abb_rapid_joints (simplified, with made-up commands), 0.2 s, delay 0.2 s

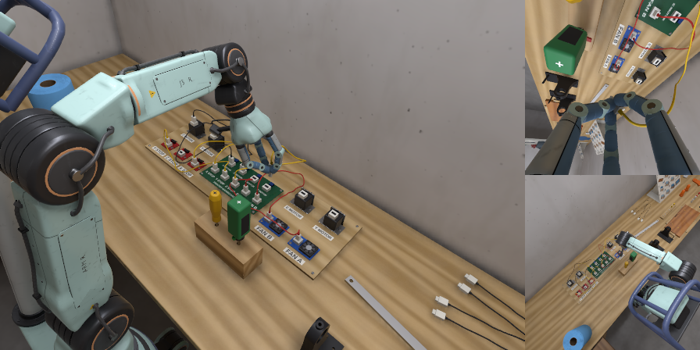R joints -8 -8 94 -26 78 20, 404 -50 1138, 16 -38 -91, 97 -9 21, 3, tips 0 -3 144, 12 4 145, -13 4 145. Torso joints 153. Base. Camera -55 -434 1679, 55 48 -69, 68 -73 4
MoveAbsJ [-8.2,-8.4,94.1,-25.9,77.7,20.2], v10, fine, tool0;
g_MoveTo 3.5;
Set_thumb [0.0,-2.9,144.0];
Set_index [12.1,3.7,145.2];
Set_middle [-13.0,4.1,144.8];
Set_torso [152.9];
Set_base [0.0,0.0,0.0];

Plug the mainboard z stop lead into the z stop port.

MoveAbsJ [-22.9,-10.4,98.5,-28.3,70.9,30.5], v300, fine, tool0;
g_MoveTo 0.9;
Set_thumb [0.0,3.1,141.0];
Set_index [-11.9,-3.3,131.2];
Set_middle [9.9,-2.1,130.9];
